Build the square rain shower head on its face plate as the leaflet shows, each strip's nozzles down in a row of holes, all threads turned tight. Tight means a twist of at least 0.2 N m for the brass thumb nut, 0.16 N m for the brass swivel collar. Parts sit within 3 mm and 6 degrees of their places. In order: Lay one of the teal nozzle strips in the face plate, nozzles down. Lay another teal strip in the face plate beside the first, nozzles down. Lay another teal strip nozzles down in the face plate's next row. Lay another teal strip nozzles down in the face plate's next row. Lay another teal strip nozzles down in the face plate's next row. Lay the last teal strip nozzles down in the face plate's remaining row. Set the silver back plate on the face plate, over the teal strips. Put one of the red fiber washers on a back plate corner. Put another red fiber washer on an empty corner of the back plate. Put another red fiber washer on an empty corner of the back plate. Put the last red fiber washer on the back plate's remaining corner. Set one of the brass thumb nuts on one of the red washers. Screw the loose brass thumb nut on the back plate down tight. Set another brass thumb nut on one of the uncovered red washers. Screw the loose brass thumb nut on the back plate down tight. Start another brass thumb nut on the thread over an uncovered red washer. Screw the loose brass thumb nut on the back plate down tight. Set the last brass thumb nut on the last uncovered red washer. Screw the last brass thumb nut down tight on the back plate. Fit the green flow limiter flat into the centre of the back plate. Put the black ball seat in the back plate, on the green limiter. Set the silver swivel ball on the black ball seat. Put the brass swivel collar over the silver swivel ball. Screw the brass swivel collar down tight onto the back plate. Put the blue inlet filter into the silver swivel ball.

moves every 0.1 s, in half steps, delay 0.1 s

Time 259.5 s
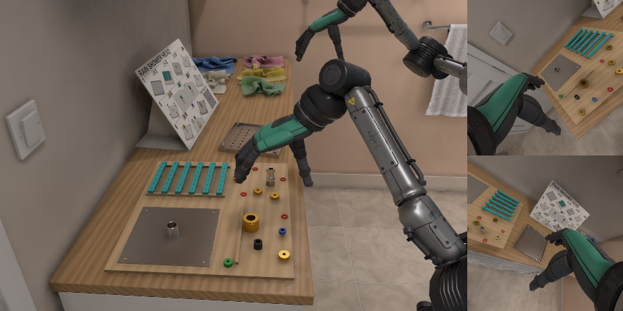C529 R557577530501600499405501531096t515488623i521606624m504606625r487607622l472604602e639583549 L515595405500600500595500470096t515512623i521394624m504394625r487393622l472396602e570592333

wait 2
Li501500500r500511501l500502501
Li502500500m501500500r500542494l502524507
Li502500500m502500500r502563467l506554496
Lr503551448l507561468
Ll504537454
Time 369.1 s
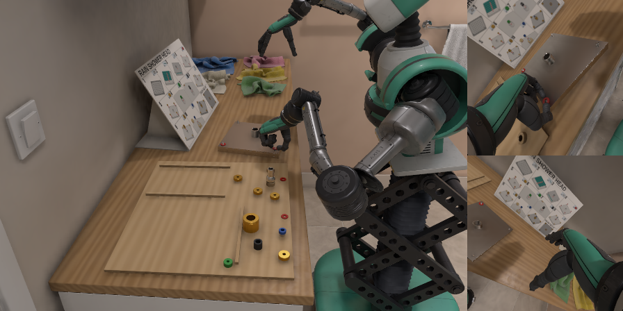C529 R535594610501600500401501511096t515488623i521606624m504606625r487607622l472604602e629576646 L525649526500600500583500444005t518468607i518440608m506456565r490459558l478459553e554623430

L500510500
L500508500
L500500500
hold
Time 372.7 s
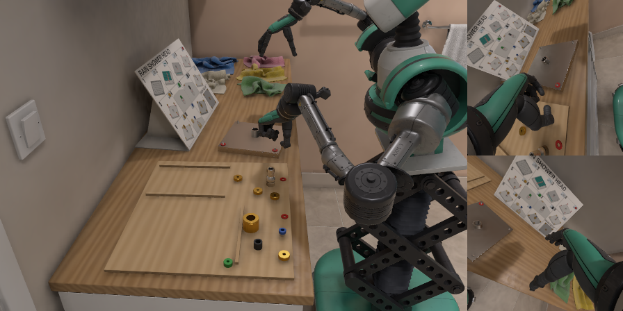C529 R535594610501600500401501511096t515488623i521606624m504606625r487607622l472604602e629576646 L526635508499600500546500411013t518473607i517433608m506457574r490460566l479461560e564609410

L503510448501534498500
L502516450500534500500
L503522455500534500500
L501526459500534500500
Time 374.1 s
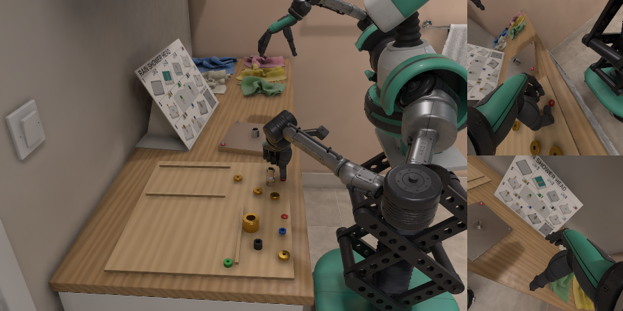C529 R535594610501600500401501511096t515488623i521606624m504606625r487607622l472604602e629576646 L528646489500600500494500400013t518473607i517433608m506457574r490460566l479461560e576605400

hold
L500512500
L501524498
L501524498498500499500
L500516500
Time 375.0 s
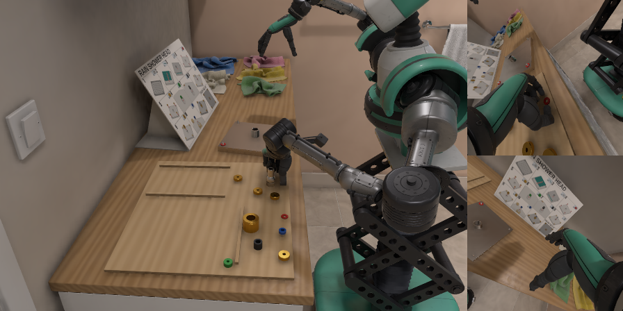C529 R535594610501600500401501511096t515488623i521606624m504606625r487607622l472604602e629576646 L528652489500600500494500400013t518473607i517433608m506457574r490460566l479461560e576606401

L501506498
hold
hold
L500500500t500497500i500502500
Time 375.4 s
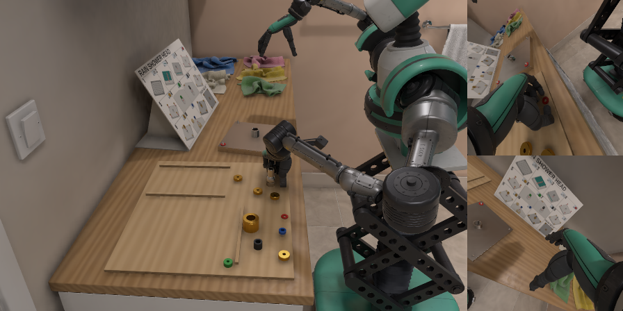C529 R535594610501600500401501511096t515488623i521606624m504606625r487607622l472604602e629576646 L528653488500600500494500400013t518473607i517433607m506457574r490460566l479461560e576606401

Lt500495500i501505500
hold
Li501505500
Li500505500
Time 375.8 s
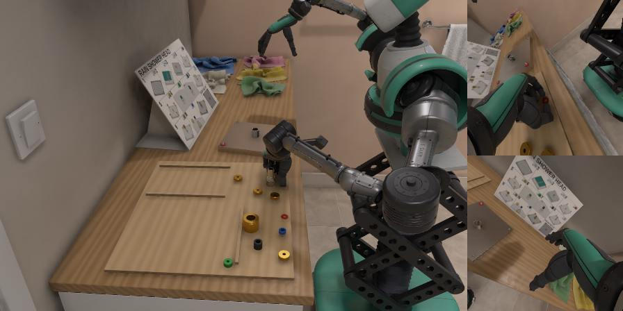C529 R535594610501600500401501511096t515488623i521606624m504606625r487607622l472604602e629576646 L528653488500600500494500400006t518469607i518438607m506457574r490460566l479461560e576607401

Lt500499500
Lt500498500
Lt500500499m500500499
Lt500498498i501503498m500500497r500500497l500500497
hold
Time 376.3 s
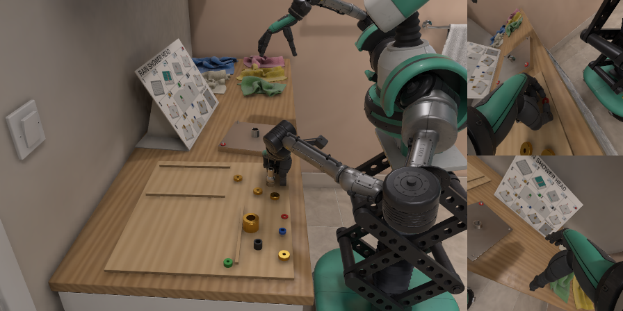C529 R535594610501600500401501511096t515488623i521606624m504606625r487607622l472604602e629576646 L528653489500600500494500400005t518468606i518440608m506457574r490460566l479461560e576607401

Lt500496498i501504498m500500497r500500497
Lt500497499m500500497r500500497l501500498
Lm500500497l501499498
Lm500500497r500500497l501499498
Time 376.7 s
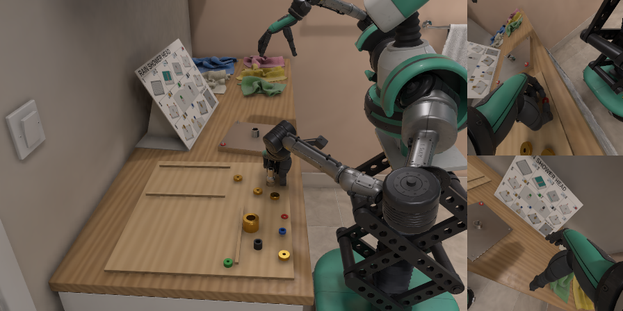C529 R535594610501600500401501511096t515488623i521606624m504606625r487607622l472604602e629576646 L528653488500600500494500400005t518468606i518440608m507457570r490460562l479461556e576606401

Lm500500497r500500497l500500498
L500498500
L499488502m500499498r500499498l500499498
L500474504500496500500e495484497
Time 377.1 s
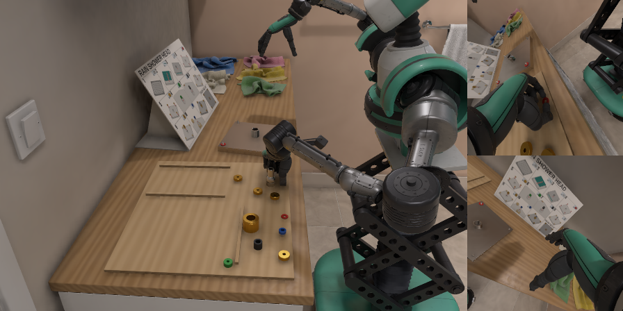C529 R535594610501600500401501511096t515488623i521606624m504606625r487607622l472604602e629576646 L528652488500600500494500400005t518468607i518440608m507457566r490460559l479460554e576606401

L502456513500488500500e495482497
L500442523500480500500m500500499r499499499
L499432537500474500500
L497426547500470500500
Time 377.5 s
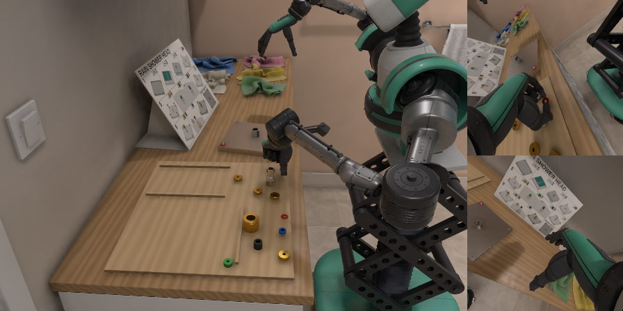C529 R535594610501600500401501511096t515488623i521606624m504606625r487607622l472604602e629576646 L528642492500600500505499400005t518468607i518440608m507456565r490459558l479459553e573604402

L498430562500468500500
L496442572500466500500
L498452578500468500500
L497460575502470501500
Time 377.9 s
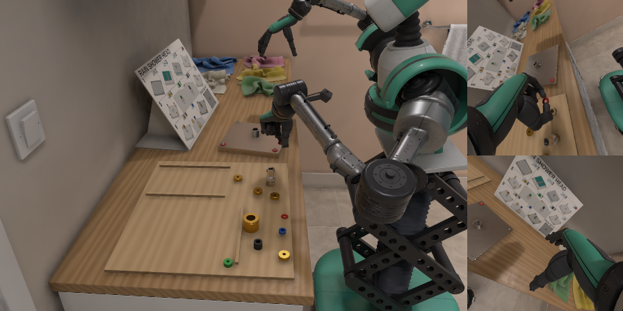C529 R535594610501600500401501511096t515488623i521606624m504606625r487607622l472604602e629576646 L527628506501600500529499404005t518468607i518440608m507456565r490459558l479459552e560606411

L498468557502476501500
L499474537500484500500
L501486517499492502500
hold
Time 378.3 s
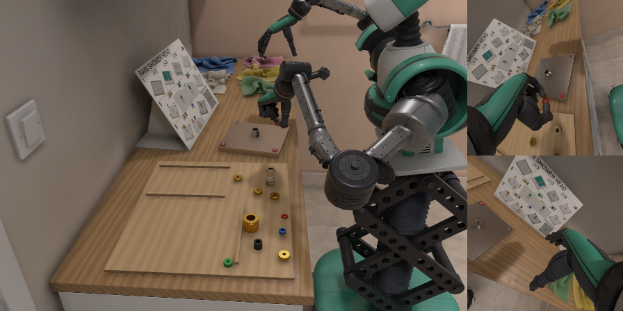C529 R535594610501600500401501511096t515488623i521606624m504606625r487607622l472604602e629576646 L526621518500600500544499410005t518468607i518440608m507456565r490459558l479459552e552606420

L500500500
hold
hold
B497494500
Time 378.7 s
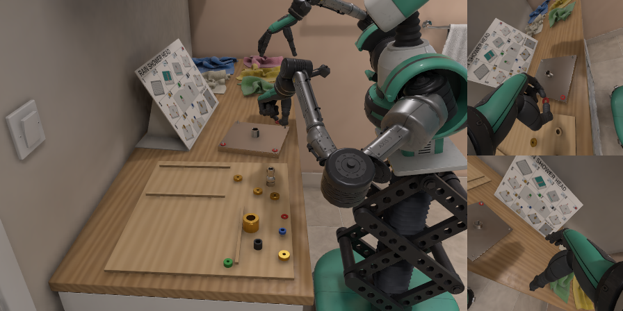C529 R535594610501600500401501511096t515488623i521606624m504606625r487607622l472604602e629576646 L526621518500600499544500410005t518468607i518440608m507456565r490459558l479459552e552606420

B492484501
L504498505500500500500 B488474502
B485469502
B484467502
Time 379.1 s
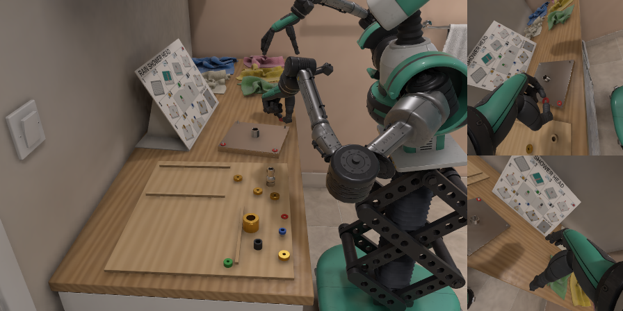C529 R540594619501600500401501510096t515488623i521606624m504606625r487607622l472604602e634576655 L532621527500600500544500410005t518468607i518440608m507456565r490459558l479459552e559606429

B486470502
B489477502
B494488501
hold
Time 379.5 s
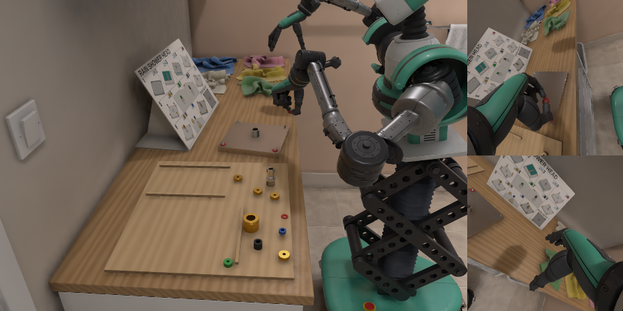C529 R546594628500600499400500510096t515488623i521606624m504606625r487607622l472604602e639576664 L538621536500600499545500411005t518468607i518440608m507456565r490459558l479459552e565606438

L497500493
hold
hold
hold
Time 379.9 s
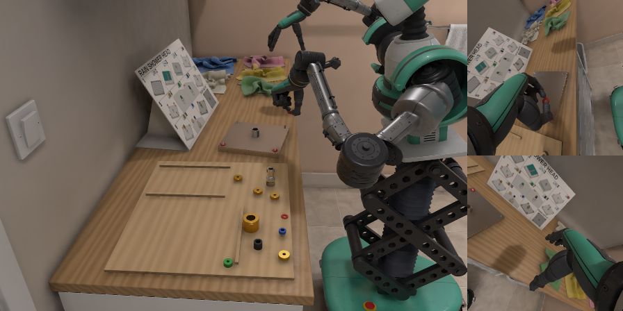C529 R546594627501600500400501510096t515488623i521606624m504606625r487607622l472604602e639576664 L538621535500600500545500411005t518468607i518440608m507456565r490459558l479459552e565606438

hold
hold
L499502502500498500500
L500512516500492500500
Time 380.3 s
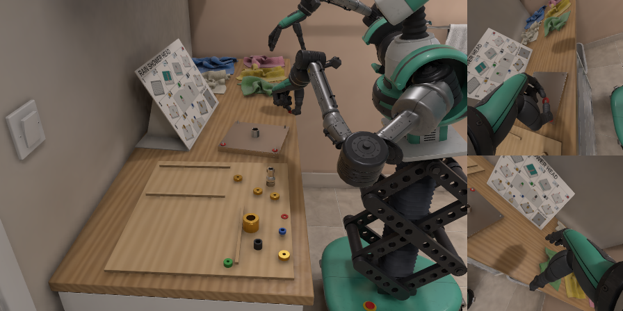C529 R546594627501600500400501510096t515488623i521606624m504606625r487607622l472604602e639576665 L538622536500600500545500411005t518468607i518440608m507456565r490459558l479459552e564607438

L499526532500484500500
L499536553500474500500
L497540568500468500500
L496542572500466500500
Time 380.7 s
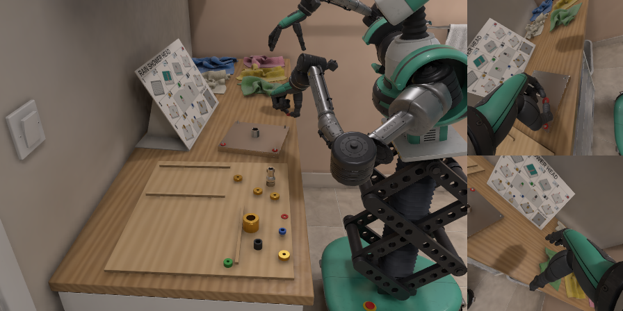C529 R546594627501600500400501510096t515488623i521606624m504606625r487607622l472604602e639576664 L537629546500600500560499420005t518468607i518440608m507456565r490459558l479459552e559611448

L496544572502466501500
L497550568502466501500
L498552557501468503500
L499544541501474503500
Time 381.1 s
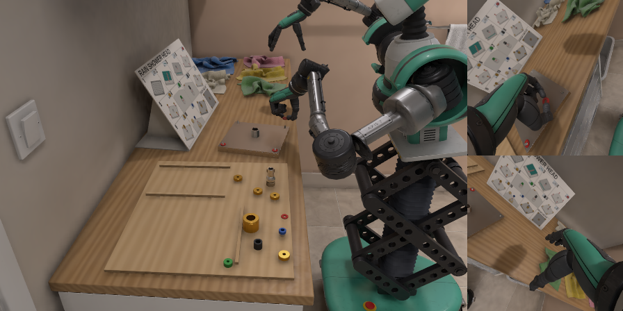C529 R546594628501600500400501510096t515488623i521606624m504606625r487607622l472604602e639576664 L536638559501600500576499435005t518468607i518440608m507456565r490459558l479459552e556615460

L500532528500482500500
L499518513
hold
hold
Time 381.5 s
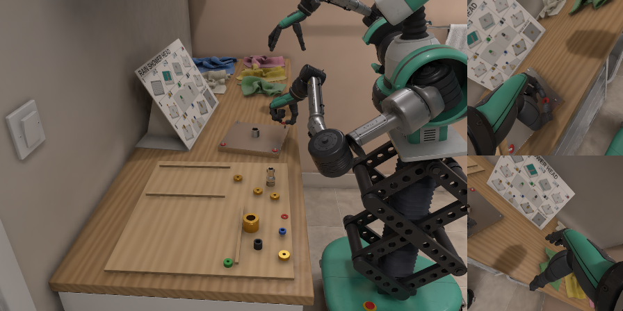C529 R546594628501600500400501510096t515488623i521606624m504606625r487607622l472604602e639576664 L536644565500600500583500444005t518468607i518440608m507456565r490459558l479459552e556619468

hold
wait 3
L502500501
L504500505
L507502509
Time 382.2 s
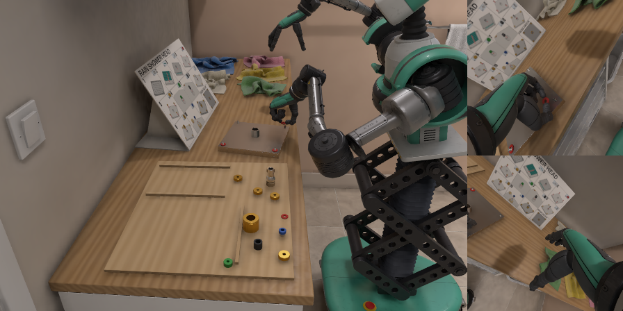C529 R546594627501600500400501510096t515488623i521606624m504606625r487607622l472604602e639576664 L536644565500600500583500444005t518468607i518440608m507456565r490459558l479459552e556619468

L507504509
L505504508
L505504508
L506504506
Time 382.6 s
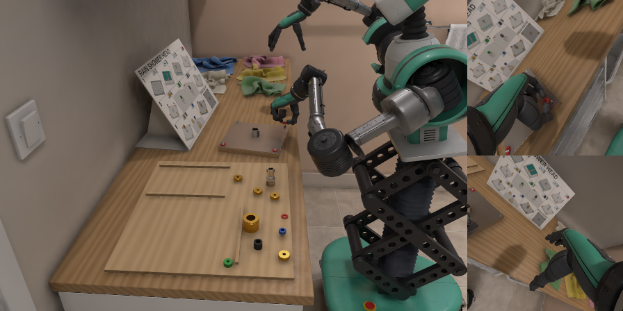C529 R546594628501600500400501510096t515488623i521606624m504606625r487607622l472604602e639576664 L537645567500600500583500444005t518468607i518440608m507456565r490459558l479459552e556620470

L504506505
L502510501
L500510500
L500510500
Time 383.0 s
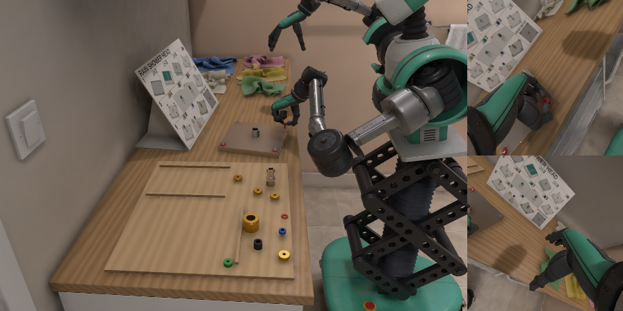C529 R546594628501600500400501510096t515488623i521606624m504606625r487607622l472604602e639576664 L538647567500600500583500444005t518468607i518440608m507456565r490459558l479459552e556620470

L500510500
L500510500
L500510500
L500510500
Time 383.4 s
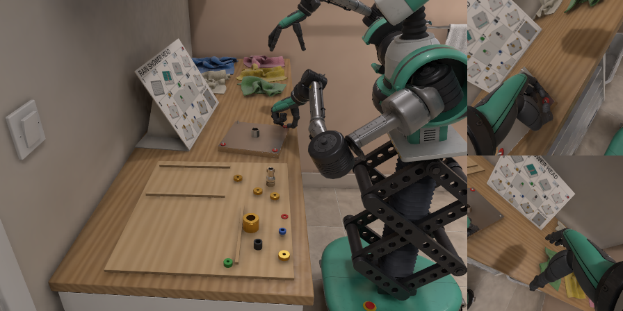C529 R546594628501600500400501510096t515488623i521606624m504606625r487607622l472604602e639576664 L538650567500600500583500444005t518468607i518440608m507456565r490459558l479459552e557621470

L500510500
L501508498
L500498500
L500498500
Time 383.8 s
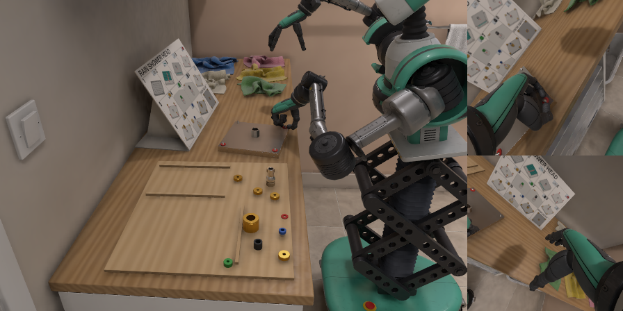C529 R546594627501600500400501510096t515488623i521606624m504606625r487607622l472604602e639576664 L538650567500600500583500444005t518468606i518440608m507456565r490459558l479459552e557622470

hold
hold
hold
hold
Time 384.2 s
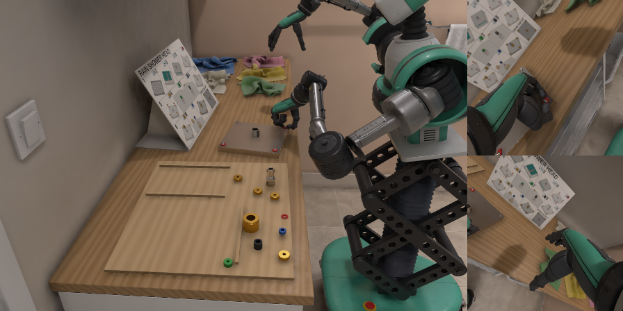C529 R546594627501600500400501510096t515488623i521606624m504606625r487607622l472604602e639576664 L538650567500600500583500444005t518468607i518440608m507456565r490459558l479459552e557622470

L500500500t500498499i500503499
Lt500499500i500501500
Lt500501500i500499500
Lt500502500i500498500
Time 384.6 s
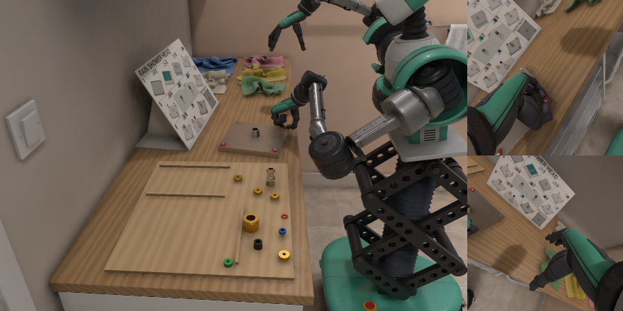C529 R546594628501600500400501510096t515488623i521606624m504606625r487607622l472604602e639576664 L538650567500600500583500444006t518468607i518439608m507456565r490459558l479459552e557622470

Lt500503500i500497500
Lt500505501i500495500m500501503r500500502l500501502
Lt500503500i500495500
Li499496500m500500503
Lr500501502
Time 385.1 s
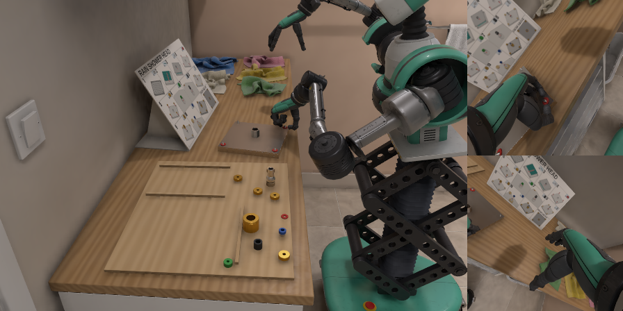C529 R546594628501600500400501510096t515488623i521606624m504606625r487607622l472604602e639576664 L538650567500600500583500444012t518473607i518434608m507457567r490459559l478460554e557622470

Ll501500501
L500494500r500500501
L500480500i500501500
L500472500m500500502r500500502l500500501
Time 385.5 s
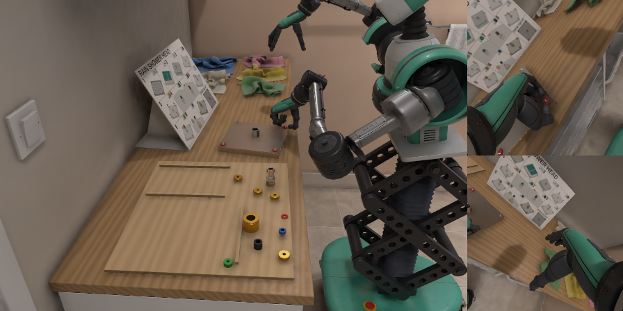C529 R546594628501600500400501510096t515488623i521606624m504606625r487607622l472604602e639576664 L538648567500600500583500444013t518473606i517433608m507456568r490459561l479460555e556621470

Lm500500504l500500502
Lm500500505r500501503
Lr500500502l500500502
Lr500500502
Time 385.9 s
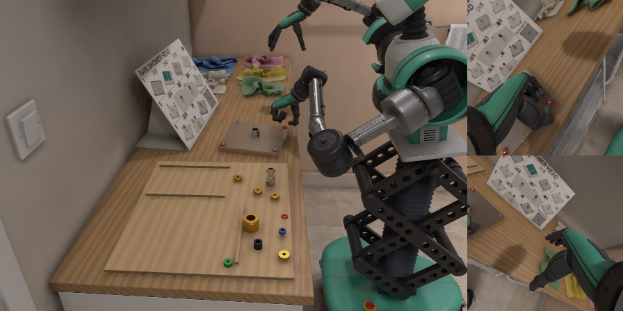C529 R546594628501600500400501510096t515488623i521606624m504606625r487607622l472604602e639576664 L538646568500600500583500444012t518473606i517434608m507456573r490460564l478460557e556620471

L497492493i500499500r500500502l500500501
L489476479m500500501l500500501
L478460463
L467446445
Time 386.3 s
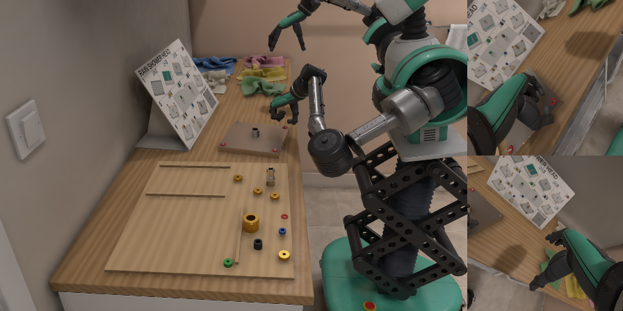C529 R546594628501600500400501510096t515488623i521606624m504606625r487607622l472604602e639576664 L535641563500600500583500444013t518473606i517433608m507456574r490460566l478460559e556619467

L460438434l501501501
L461436430
L461438425
L460440422e510464441
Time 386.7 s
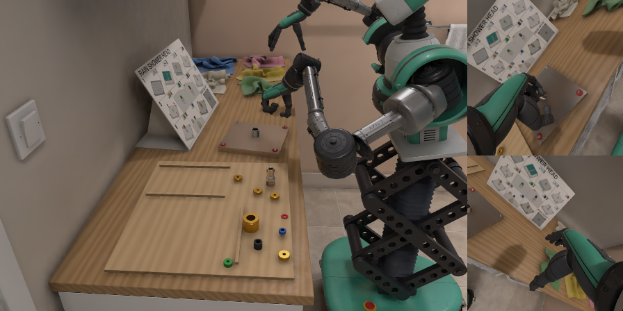C529 R546594628501600500400501510096t515488623i521606624m504606625r487607622l472604602e639576664 L527628548500600500583500444013t518473606i517433608m507456574r490460566l479461560e556612455

L462446419
L466450417
L469456411
L471464408499498502500
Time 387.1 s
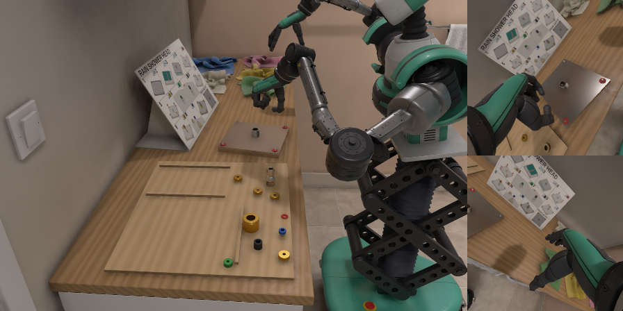C529 R546594628501600500400501510096t515488623i521606624m504606625r487607622l472604602e640576664 L519617529500600501583500444013t518473606i517433608m507456574r490460566l479461560e561606442

L474472403
L478482401
L484492399
L489502398
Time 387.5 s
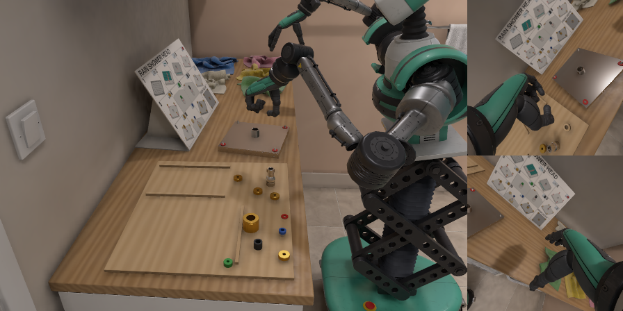C529 R546594628501600499400501510096t515488623i521606624m504606625r487607622l472604602e640576664 L515613508499600500583501444013t518473606i517433608m507456574r490460566l479461560e573602428

L496514397
L502524399e588460439
L505532403e594446445
L510540406
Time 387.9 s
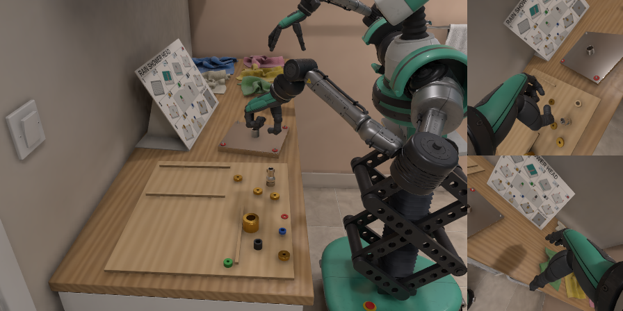C529 R546594627501600500400501510096t515488623i521606624m504606625r487607622l472604602e639576664 L515616488499600500583501444013t518473606i517433608m507456574r490460566l479461560e587597417

L513546408
L518554413
L518556415
L520560416501500498500e556438501
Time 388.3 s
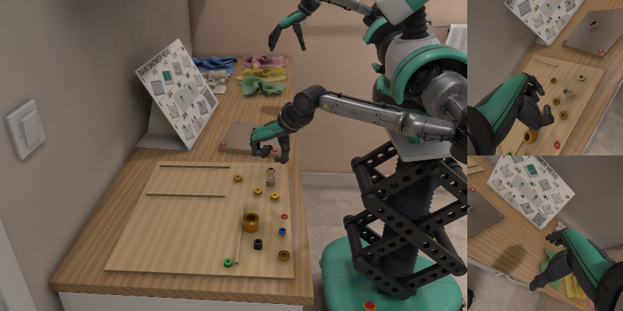C529 R546594627501600500400501510096t515488623i521606624m504606625r487607622l472604602e640575664 L519629466499600500583501444013t518473606i517433608m507456574r490460566l479461560e611575410

L522562420
L523562427500498500500
L522556436
L517544452
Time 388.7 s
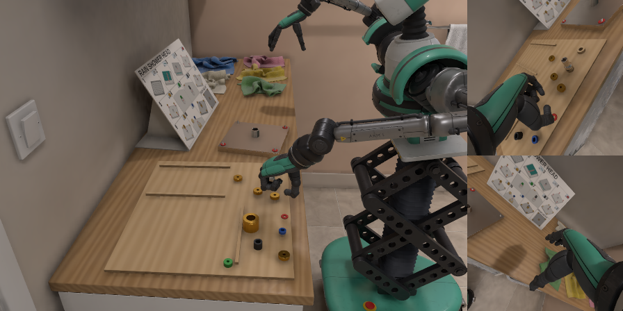C529 R546594627501600500400501510096t515488623i521606624m504606625r487607622l472604602e639576664 L524642450500600500583501444013t518473606i517433608m507456574r490460566l479461560e619568411

L511528469
L505514487
hold
hold
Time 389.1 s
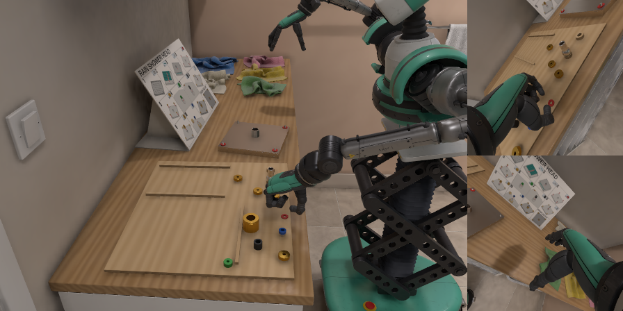C529 R546594628501600500400501510096t515488623i521606624m504606625r487607622l472604602e639576664 L525646446500600500583500444013t518473606i517433608m507456574r490460566l479461560e620568411

hold
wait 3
L500512500
L500524500
L500522500
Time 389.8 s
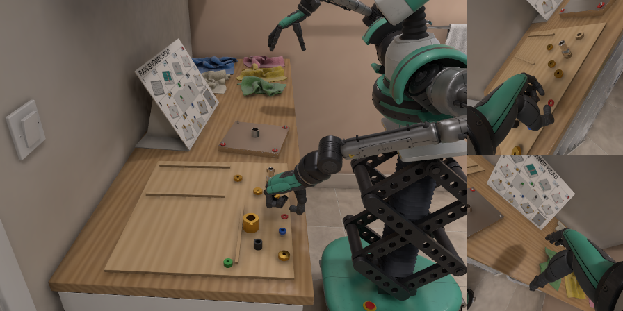C529 R546594628501600500400501510096t515488623i521606624m504606625r487607622l472604602e639576664 L525648446500600500583500444013t518473606i517433608m507456574r490460566l479461560e619568411

L501514498
L501510498
L500510500
L500510500
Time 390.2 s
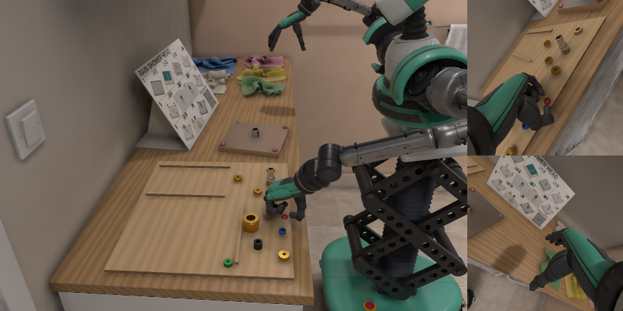C529 R546594627501600500400501510096t515488623i521606624m504606625r487607622l472604602e639576664 L525651446500600500583500444013t518473606i517433608m507456574r490460566l479461560e618569410

L500510500
hold
Lt500501500
Lt500497500i500502500
Lt500495500i501504500
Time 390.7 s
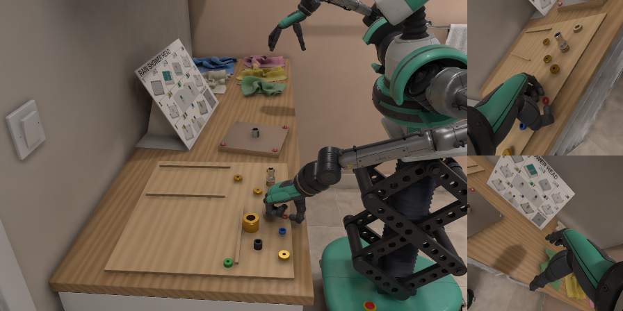C529 R546594628501600500400501510096t515488623i521606624m504606625r487607622l472604602e639576664 L525652446500600500583500445013t518473606i517433607m507456574r490460566l479461560e618570410

hold
Li500504501
Li500504501
Lt500498500i500504500
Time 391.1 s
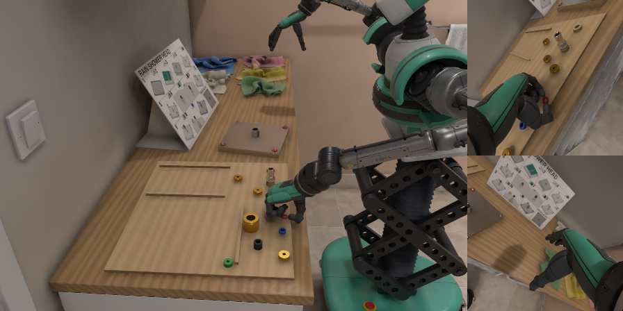C529 R546594628501600500400501510096t515488623i521606624m504606625r487607622l472604602e639576664 L525652446500600500583500444006t518468606i518438608m507456574r490460566l479461560e618570410

Lt500498500i501505500
Lt500501500i501505500
Lt500500499i500501499
L503504499501502498500t500497498i500503498m500500497r500499498l500500498
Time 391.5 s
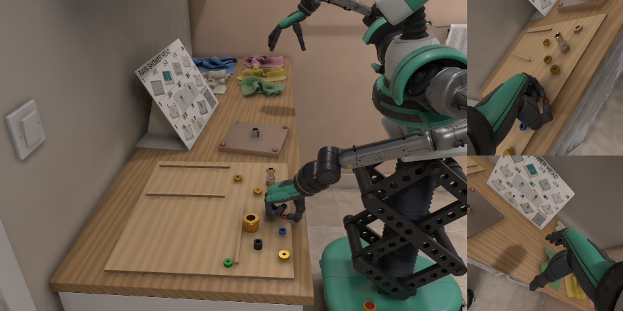C529 R546594628501600500400501510096t515488623i521606624m504606625r487607622l472604602e639576664 L525652446499600500583501444005t518469607i519440608m507456574r490460566l479461560e617570410

Lr500500497
Lt500496499i500504499m500500497l501500497
Li501504499m500500497r500500497
Lm500500497r500500497l501499498
